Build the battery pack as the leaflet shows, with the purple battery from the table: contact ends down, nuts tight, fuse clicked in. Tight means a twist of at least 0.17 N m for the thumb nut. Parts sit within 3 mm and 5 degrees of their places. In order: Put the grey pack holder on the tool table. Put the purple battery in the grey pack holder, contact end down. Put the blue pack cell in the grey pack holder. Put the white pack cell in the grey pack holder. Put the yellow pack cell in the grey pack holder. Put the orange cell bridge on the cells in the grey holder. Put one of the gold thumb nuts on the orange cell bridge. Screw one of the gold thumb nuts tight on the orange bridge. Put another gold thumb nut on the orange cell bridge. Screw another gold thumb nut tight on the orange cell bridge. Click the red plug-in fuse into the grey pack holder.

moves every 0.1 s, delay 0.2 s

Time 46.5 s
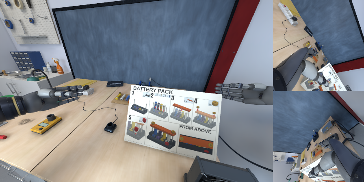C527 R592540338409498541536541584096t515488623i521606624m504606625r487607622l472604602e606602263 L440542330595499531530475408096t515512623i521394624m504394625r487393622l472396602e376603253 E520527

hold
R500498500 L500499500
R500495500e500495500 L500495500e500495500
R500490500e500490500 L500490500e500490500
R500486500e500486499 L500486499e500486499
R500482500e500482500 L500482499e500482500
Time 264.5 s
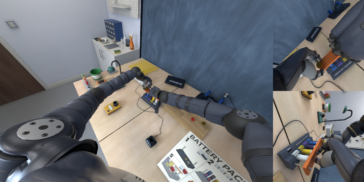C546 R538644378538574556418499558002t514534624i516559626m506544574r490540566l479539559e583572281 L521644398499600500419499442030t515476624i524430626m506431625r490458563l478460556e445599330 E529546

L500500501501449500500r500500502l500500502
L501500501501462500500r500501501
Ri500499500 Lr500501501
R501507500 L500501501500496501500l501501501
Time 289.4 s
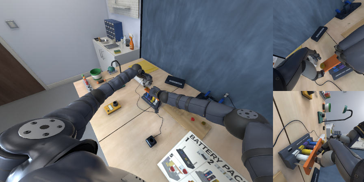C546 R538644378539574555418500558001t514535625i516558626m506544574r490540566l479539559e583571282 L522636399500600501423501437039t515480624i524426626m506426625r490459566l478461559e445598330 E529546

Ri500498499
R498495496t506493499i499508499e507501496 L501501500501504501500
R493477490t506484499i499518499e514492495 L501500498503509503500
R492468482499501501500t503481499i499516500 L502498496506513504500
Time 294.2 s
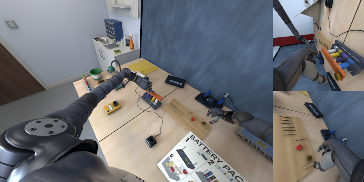C546 R625651328500600499522501597024t515520625i515574625m506544574r490540566l479539559e629571231 L524632386566562542446500584070t515511623i516395624m506457579r490459566l478461559e435601325 E529546

hold
hold
hold
hold
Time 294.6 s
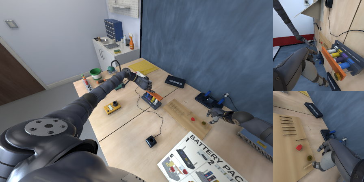C546 R625651328500600499522501597024t515520625i515574625m506544574r490540566l479539559e629571231 L524632386566562542446500584071t515512623i515395624m506457574r490459566l478461559e435601325 E529546

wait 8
R499511500
R499522500501499500500
R498527499
R499526500
R499523500
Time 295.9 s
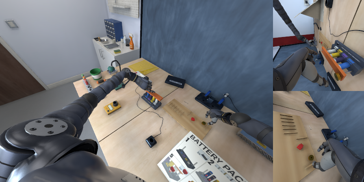C546 R625657328500600500522500598024t515520625i515574625m506544574r490540566l479539559e627575232 L524632386566562542446500584071t515512623i515395624m506457574r490459566l478461559e435601325 E529546

R500518500e495507505
R499510500e497503504
hold
L501501500
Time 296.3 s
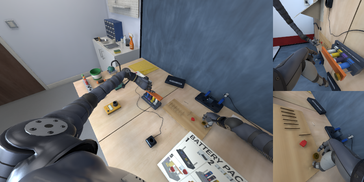C546 R625666328500600500521500598025t514519625i515574625m506544574r490540566l479539559e625579235 L524632386567562542446500584071t515512623i515395624m506457574r490459566l478461559e435602325 E529546

Rt501501500
R501504499
Rt502502500
hold
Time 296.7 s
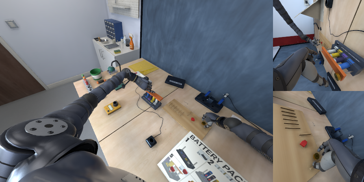C546 R625666328500600500522500598024t514519624i515574625m506544574r490540566l479539559e626579235 L525632386567562542446500584071t515512623i515395624m506457574r490459566l478461559e435602326 E529546

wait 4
Rt502502500
Rt501502500i500498500 Lt500488502i500505502
R500502500t501509499i501491499m500500499r500500499l500500499 Lt500482502i500511502
Rt502519496i502482496m500500497r500500497l500500498 L501502500t500484501i500512501
R501503500t503528492i503475492l501500497 Lt500489500i500512500
Rt500496501i499505501m500499500r500500499l501500500 L500502500t500489500i500510500
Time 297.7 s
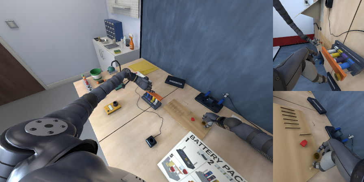C546 R625666328500600499521501598012t515527623i516565624m506544573r490540565l479539558e625579235 L525632386567562542446500584050t515496625i515406626m506457574r490459566l478461559e435602325 E529546

R500501499t499494502i498508502m500500502r500500502l500500502 Lt500486500i500511500
Rt499493502i499508502l500500502 Lt500487500i500511500
Rt499497501i499504501 Lt500490500i500511500
Rt500499500i500499500m500500501 Lt500492500i500512500
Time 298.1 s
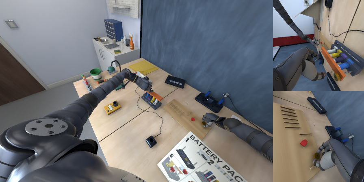C546 R625667328500600500522500598019t515524625i515571626m506544574r490540566l479539559e625579234 L524633385567562542446500584026t515480625i515421626m506457574r490459566l478461559e435602325 E529546

L500500500t500491500i500513500
Lt500490500i500513500
Lt500497499i500505499
Lt501488496i502513496m500500498r500500498l500500499
